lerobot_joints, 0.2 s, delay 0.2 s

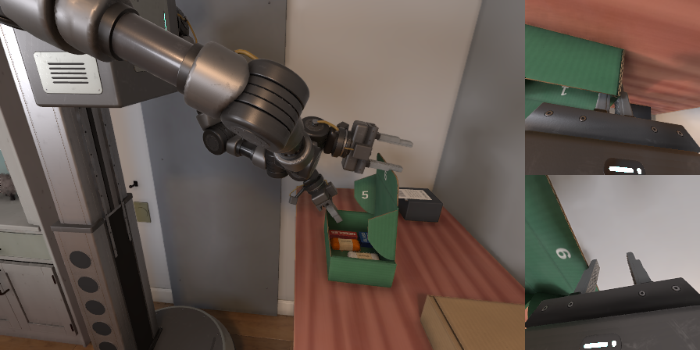R joints 67 8 -117 78 57 -74 -26, 708 -60 312, 98 -9 -17, 17 -1 99, 50. L joints 20 0 -32 70 10 -53 18, 620 99 50, 60 -5 -80, 8 100 0, 9. Torso joints 927. Base. Camera 441 -683 513, -8 92 -38, 100 8 0
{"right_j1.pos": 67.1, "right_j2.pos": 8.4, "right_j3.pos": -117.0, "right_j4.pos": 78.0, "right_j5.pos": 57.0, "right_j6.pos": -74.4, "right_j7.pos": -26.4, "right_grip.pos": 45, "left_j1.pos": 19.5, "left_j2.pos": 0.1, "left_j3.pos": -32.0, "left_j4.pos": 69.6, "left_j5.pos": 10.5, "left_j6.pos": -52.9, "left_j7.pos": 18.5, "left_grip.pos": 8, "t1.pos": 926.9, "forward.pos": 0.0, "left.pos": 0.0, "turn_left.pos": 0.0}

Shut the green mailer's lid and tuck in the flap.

{"right_j1.pos": 67.7, "right_j2.pos": 4.0, "right_j3.pos": -131.0, "right_j4.pos": 78.1, "right_j5.pos": 71.3, "right_j6.pos": -81.2, "right_j7.pos": -27.8, "right_grip.pos": 46, "left_j1.pos": 19.8, "left_j2.pos": 0.0, "left_j3.pos": -31.6, "left_j4.pos": 69.0, "left_j5.pos": 9.9, "left_j6.pos": -52.6, "left_j7.pos": 18.5, "left_grip.pos": 6, "t1.pos": 926.5, "forward.pos": 0.0, "left.pos": 0.0, "turn_left.pos": 0.0}
